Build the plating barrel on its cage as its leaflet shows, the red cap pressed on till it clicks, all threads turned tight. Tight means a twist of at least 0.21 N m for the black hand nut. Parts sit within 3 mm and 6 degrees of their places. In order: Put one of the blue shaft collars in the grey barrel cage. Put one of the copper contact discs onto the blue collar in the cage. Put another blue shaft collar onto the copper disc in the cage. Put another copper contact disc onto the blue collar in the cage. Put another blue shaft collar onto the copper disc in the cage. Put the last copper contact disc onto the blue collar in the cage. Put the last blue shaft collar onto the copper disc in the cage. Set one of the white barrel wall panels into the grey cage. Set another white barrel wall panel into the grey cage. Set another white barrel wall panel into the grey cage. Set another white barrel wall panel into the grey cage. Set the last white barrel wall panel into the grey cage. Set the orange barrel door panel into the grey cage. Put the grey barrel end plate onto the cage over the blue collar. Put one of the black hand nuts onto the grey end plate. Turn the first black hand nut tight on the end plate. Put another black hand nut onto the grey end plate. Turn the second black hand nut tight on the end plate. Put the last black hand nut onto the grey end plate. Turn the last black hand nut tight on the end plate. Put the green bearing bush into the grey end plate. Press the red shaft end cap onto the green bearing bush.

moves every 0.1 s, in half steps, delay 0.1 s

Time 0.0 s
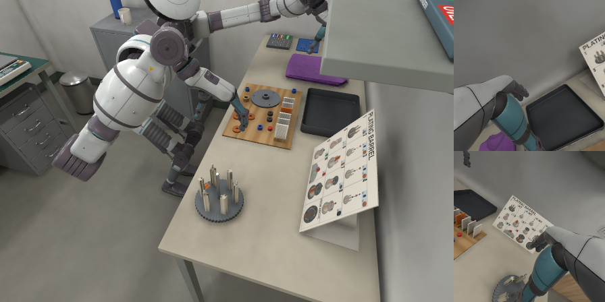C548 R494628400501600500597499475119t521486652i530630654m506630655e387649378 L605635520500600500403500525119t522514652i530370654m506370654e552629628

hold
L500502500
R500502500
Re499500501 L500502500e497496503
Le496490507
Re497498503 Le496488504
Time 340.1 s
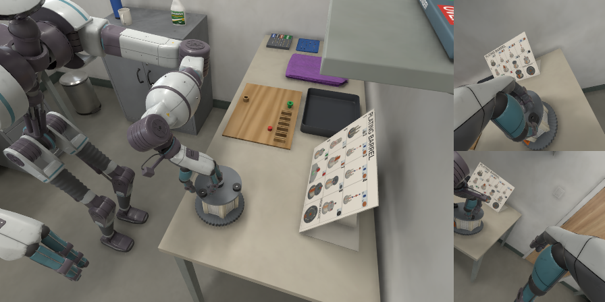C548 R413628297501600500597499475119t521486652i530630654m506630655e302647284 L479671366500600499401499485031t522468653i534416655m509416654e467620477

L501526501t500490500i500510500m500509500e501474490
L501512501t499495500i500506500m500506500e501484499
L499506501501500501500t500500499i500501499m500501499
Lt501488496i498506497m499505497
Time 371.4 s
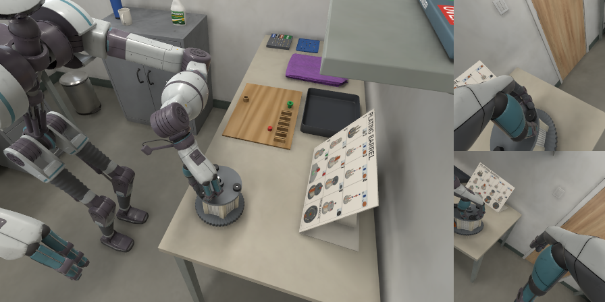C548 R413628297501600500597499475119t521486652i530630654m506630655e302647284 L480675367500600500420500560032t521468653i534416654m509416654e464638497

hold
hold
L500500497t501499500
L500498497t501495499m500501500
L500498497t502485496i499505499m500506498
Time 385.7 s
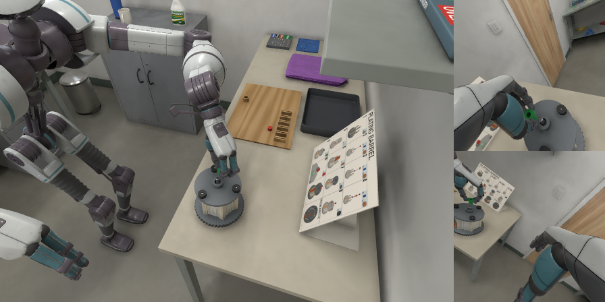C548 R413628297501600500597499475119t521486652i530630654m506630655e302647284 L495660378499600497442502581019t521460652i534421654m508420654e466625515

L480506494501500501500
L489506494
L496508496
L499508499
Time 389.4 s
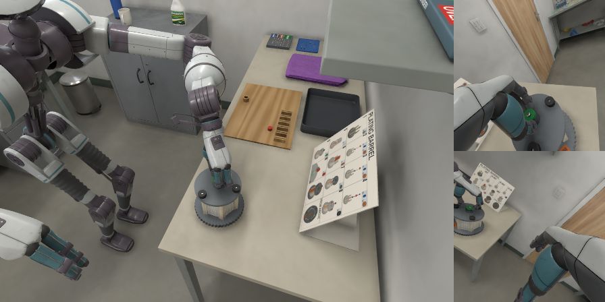C548 R413628297501600500597499475119t521486652i530630654m506630655e302647284 L491671377497600500452499588028t521465652i534416655m508416654e465630514

hold
Li501500500m500501500
Li501502500
hold
hold
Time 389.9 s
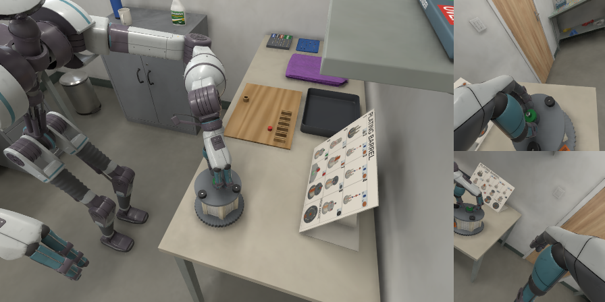C548 R413628297501600500597499475119t521486652i530630654m506630655e302647284 L491671377497600500452498588034t521469653i534414655m509414654e465630514

L501478501500498500500t501500500
L506458511500492500500t501496500i499502500m500501500
L525466545499470499500t500499500i500501500
L545494582500446500500t500497500i500502500m500502500e491492559
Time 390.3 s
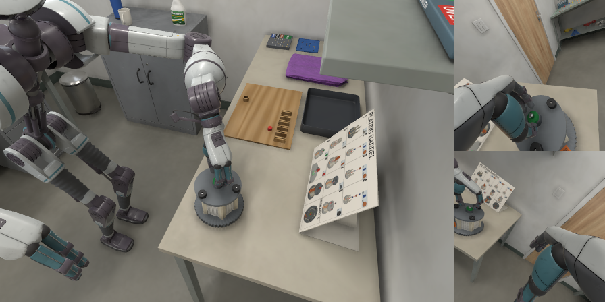C548 R413628297501600500597499475119t521486652i530630654m506630655e302647284 L492665379497600499447499585032t521467653i534415655m509415654e465628517

L556512605501434499500t500501500i500501500m500501500e487498566
L560518609501430499500e484504561
L562524608501428499500e483508554
L560524606501426499500t500501500e486506542
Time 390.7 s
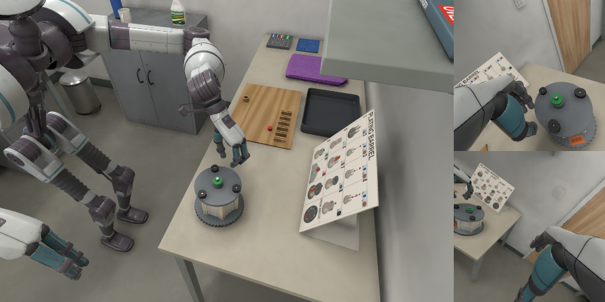C548 R413628297501600500597499475119t521486652i530630654m506630655e302647284 L504668401498600497413499550031t521468653i534416655m509416654e462628531

L559524608504426499500i500499500e487506532
L559524608504428499500e490508524
L560522609504428499500e491506520
L560526609506428500500e494508511
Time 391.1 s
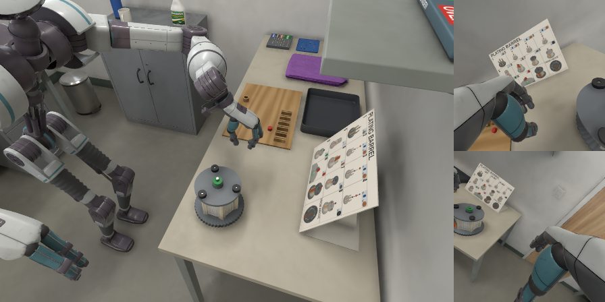C548 R413628297501600500597499475119t521486652i530630654m506630655e302647284 L517673424499600497400499498032t521468653i534416655m509416654e459630538

L562522608504428499500e496508504
L560524606504426499500e497510500
L562522608506426500500e500508494
L560526606504428501500e501510490
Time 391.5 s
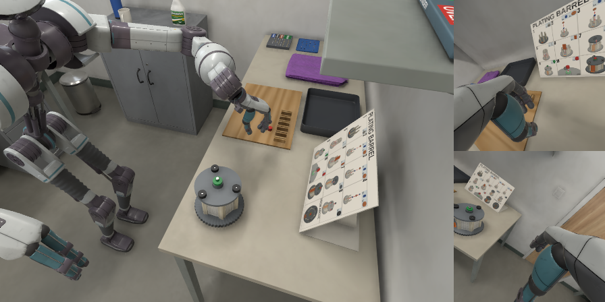C548 R413628297501600500597499475119t521486652i530630654m506630655e302647284 L530677448500600498416499446032t521468653i534415655m509416654e458632539

L559530605504430501500e501512487
L553534599504434501500e503514483
L543548578504446499500e501518482
L532562555504462499500
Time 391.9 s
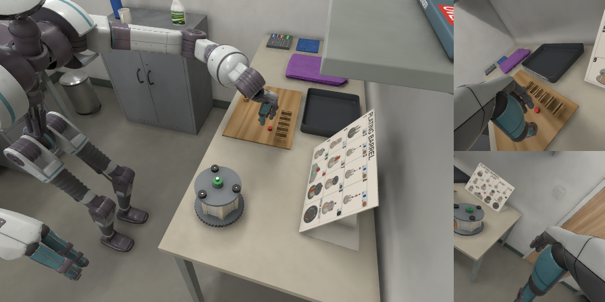C548 R413628297501600500597499475119t521486652i530630654m506630655e302647284 L542684470500600499452499412032t521468653i534415655m509416654e458635536

L517560531503478500500
L507550513
L503528503501498499500
hold
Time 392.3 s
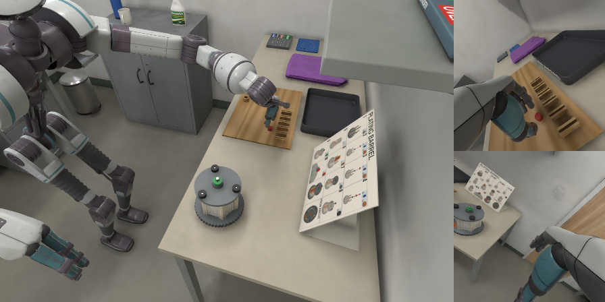C548 R413628297501600500597499475119t521486652i530630654m506630655e302647284 L545695476500600500465500406032t521468653i534415655m509416654e458640534

L499500499
hold
hold
hold
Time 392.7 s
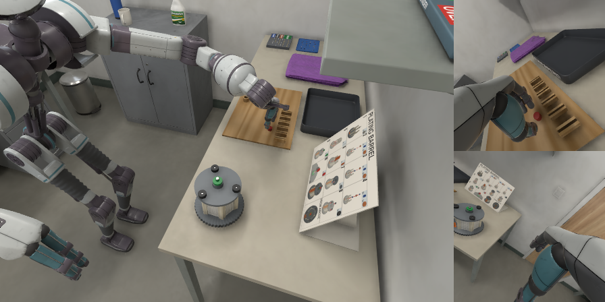C548 R413628297501600500597499475119t521486652i530630654m506630655e302647284 L545696476500600500465500406032t521468653i534415655m509416654e457640534

L508518506
L514536511
L513544510
L508536506t500499500i500502500m500501500e497508497
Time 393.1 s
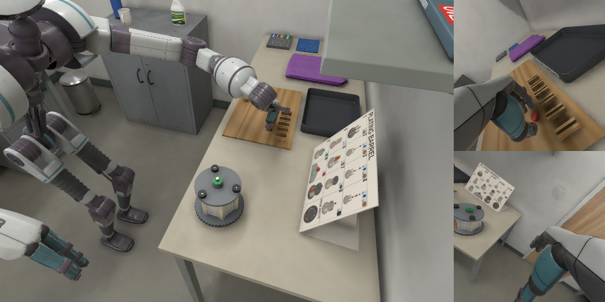C548 R413628297501600500597499475119t521486652i530630654m506630655e302647284 L548702477500600500465500406032t521468653i534415655m509416654e457642533

L503524503t500495500i500505500m500504500
L500510503
Lt500496500i500505500m500504500
Lt500496500i500505500m500504500
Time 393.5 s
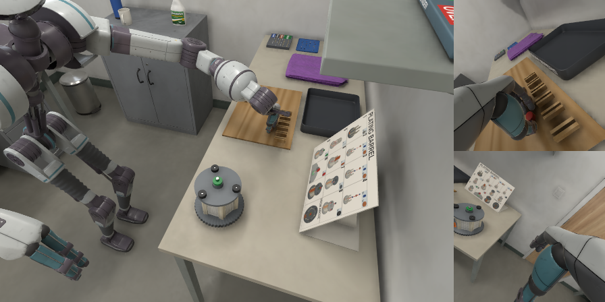C548 R413628297501600500597499475119t521486652i530630654m506630655e302647284 L548705478500600500465500406023t521464653i534420655m509420654e457643533

Li500505500m500504500
Lt500496500i500505500m500504500
Lt500496500i500505500m500504500
Lt500501500i500503500m500505500
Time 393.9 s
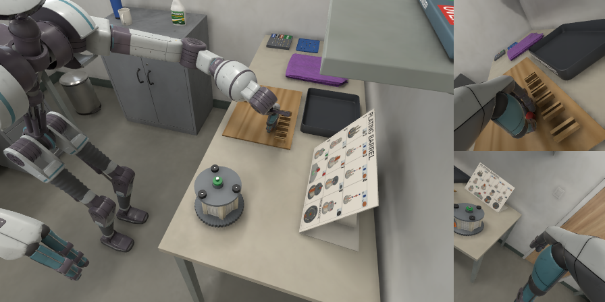C548 R413628297501600500597499475119t521486652i530630654m506630655e302647284 L548705478500600500465500406015t521461653i534426655m509425654e457643533

L500492500t500495499i499503499m500502499
L500484500t502481494i498509497m500507497
L500486500t503468488i498513495m499511494
Lt503476492i498511496m499509496
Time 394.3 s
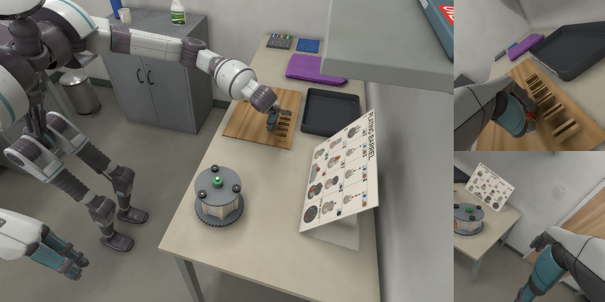C548 R413628297501600500597499475119t521486652i530630654m506630655e302647284 L548703478500600500465500406011t522458653i534427655m509426654e457642533

Lt502477492i498513495m499511495
hold
L501496499
L500476497
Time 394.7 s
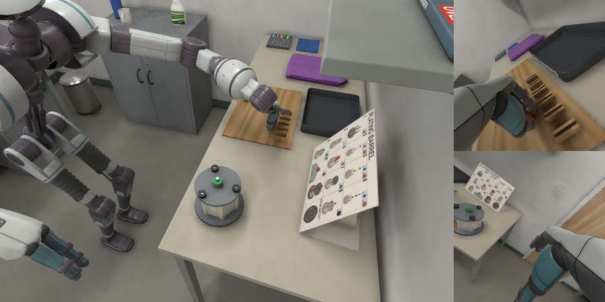C548 R413628297501600500597499475119t521486652i530630654m506630655e302647284 L548702478500600500465500406010t521458653i534428654m508427654e457642533

L497452494
L485432473e508476497
L468426445500502500500e514474486
L451440416t503476491i497513495m500511495e519466473
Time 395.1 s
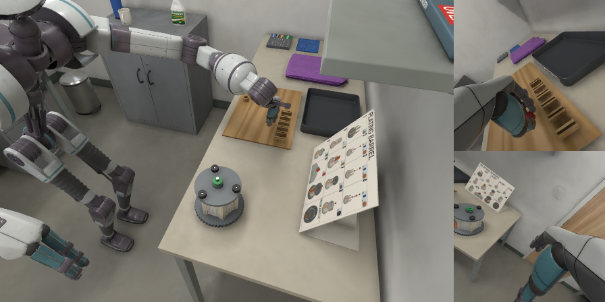C548 R413628297501600500597499475119t521486652i530630654m506630655e302647284 L544689472501600500465500406010t521458653i534428654m508427654e459638532

L441460401500502500500t504472489i497515494m500513494e526450463
L437466394t504469488i496516494m500514494e531430455
L437468394501502501500t504468487i496517493m499515493e531422446
L437468394e529422438
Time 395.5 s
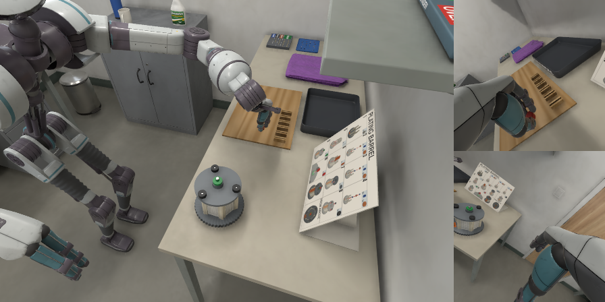C548 R413628297501600500597499475119t521486652i530630654m506630655e302647284 L532682450502600501464501407010t521457653i534427655m508427654e465625524

L435468392500502503500e523428432
L437468394500502503500e520432424
L437466394e516436417
L437468394501502501500e510442414
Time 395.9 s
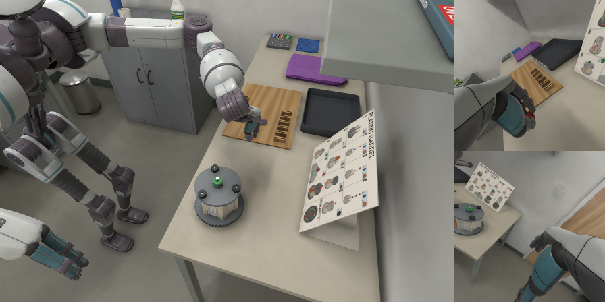C548 R413628297501600500597499475119t521486652i530630654m506630655e302647284 L518675427502600501462502407009t521457652i534427654m507427654e469610508

L435466392500504500500e506432410
L435468392e499408402
L437468394e489390392
L437466394500502500500e478388384
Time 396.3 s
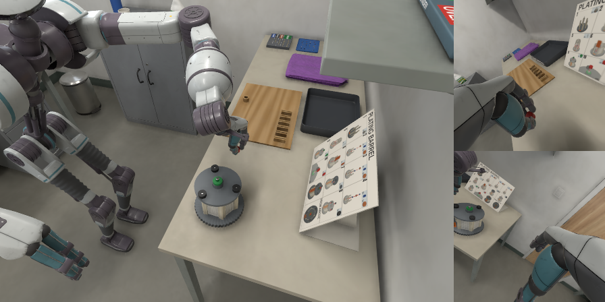C548 R413628297501600500597499475119t521486652i530630654m506630655e302646284 L504668404503600501461502408009t521457652i534427654m507427654e469591486

L437466396e471408388
L441466401500502500500e467430395
L445474408e466452404
L459488431499502501500e476480431
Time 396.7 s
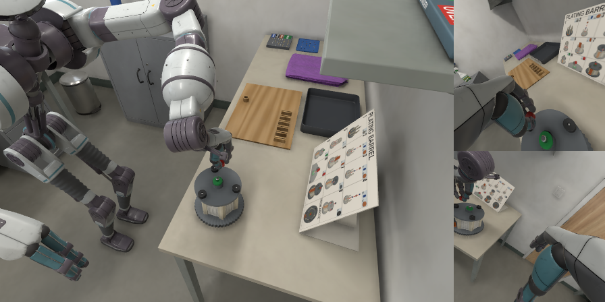C548 R413628297501600500597499475119t521486652i530630654m506630655e302646284 L491661383504600502460503409009t521457652i534427654m507427654e462575463

L475508460e489504458
L490512484
L499502496
L500498500500500500500
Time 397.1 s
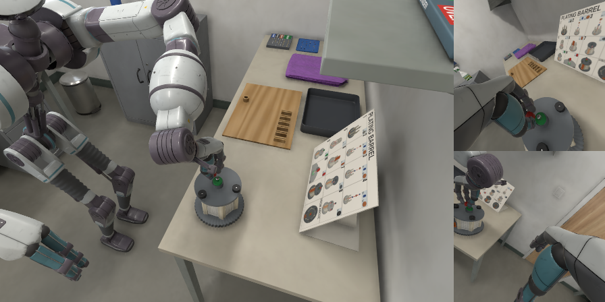C548 R413628297501600500597499475119t521486652i530630654m506630655e302647284 L488662377503600501459503409009t521457652i534427654m507427654e460576458

hold
hold
hold
hold
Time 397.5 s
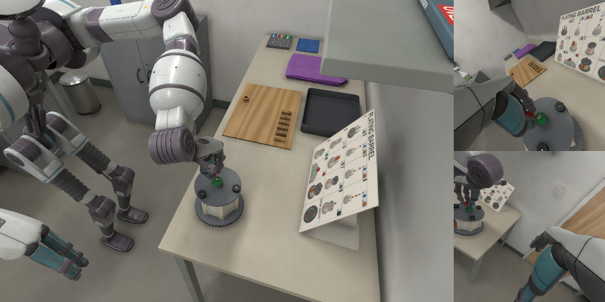C548 R413628297501600500597499475119t521486652i530630654m506630655e302647284 L488662377503600502459503409009t521457652i534427654m507427654e460576457

hold
L511506497
L520510492t504469487i496518492
L517510492
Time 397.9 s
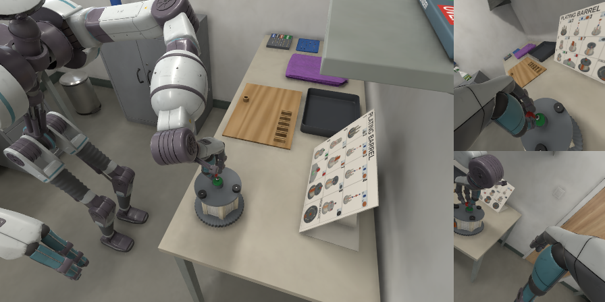C548 R413628297501600500597499475119t521486652i530630654m506630655e302647284 L490663377503600502459503409009t521457652i534428654m507427654e460577456

L511508494
L504508499
L500506500
L499506499
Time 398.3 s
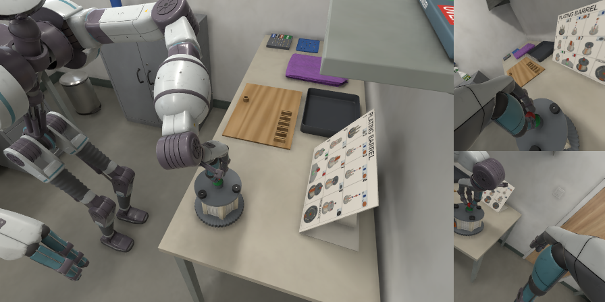C548 R413628297501600500597499475119t521486652i530630654m506630655e302647284 L491665376503600502459503409009t521457652i533427654m507427654e460579456

L499506499
L500508500
L501506501
hold
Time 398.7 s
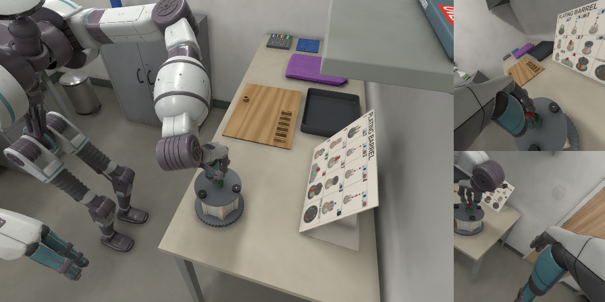C548 R413628297501600500597499475119t521486652i530630654m506630655e302647284 L491667376503600502459503409009t521457652i533427654m507427654e460580455

L500500500
hold
hold
L500504500
L500508500
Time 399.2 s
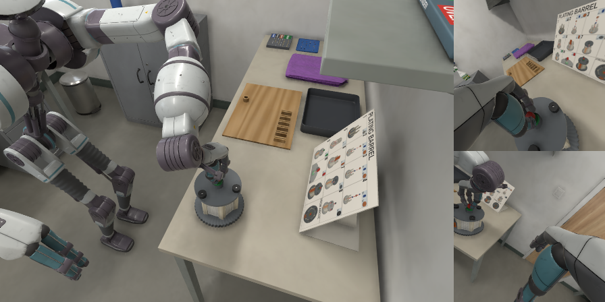C548 R413628297501600500597499475119t521486652i530630654m506630655e302647284 L491667376503600502459503409009t521457652i533427654m507427654e461580455

L500512500
L500512500
L500512500
L500516500
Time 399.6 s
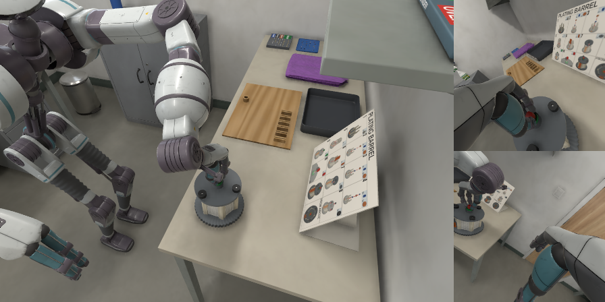C548 R413628297501600500597499475119t521486652i530630654m506630655e302647284 L491668376503600502459503409009t521457652i533427654m507427654e461581455

L500518500
L500518500
hold
Lt504468487i497517494
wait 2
L501510501
L501504501e499494499
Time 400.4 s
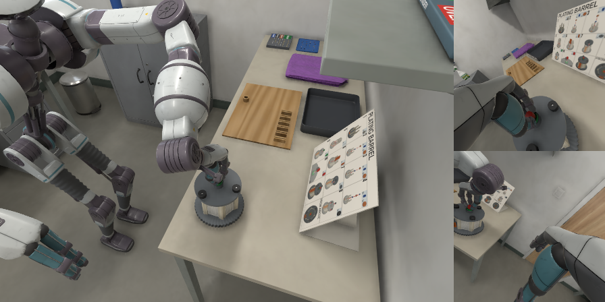C548 R413628297501600500597499475119t521486652i530630654m506630655e302647284 L491668376504600502459503409009t521457652i534427654m507427653e461581455

L501500501
L500496500
hold
L501496501
